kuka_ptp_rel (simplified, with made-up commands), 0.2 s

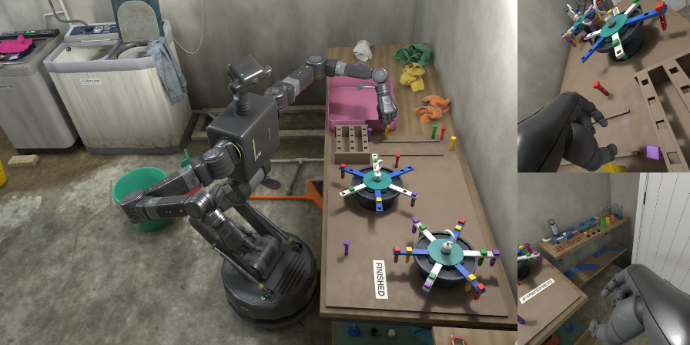R joints 107 127 -83 135 88 -57 66, 301 -436 271, 44 48 -76, 75 -66 1, 23, tips 14 20 124, 15 74 125, 7 43 74, -10 41 66, -21 40 60. L joints 90 87 -90 82 122 -67 -62, 413 505 134, 0 0 -100, -64 77 0, 17, tips 15 -25 124, 16 -70 126, 7 -44 74, -10 -40 66, -21 -39 60. Torso joints 287. Base. Camera 862 -1132 1352, -44 61 -66, 86 50 -12

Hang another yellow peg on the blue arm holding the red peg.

R: GRIP(23.7)
L: PTP_REL {A1 -1.35, A2 -0.97, A3 0.33, A4 -6.29, A5 0.96, A6 0.48, A7 -1.11}
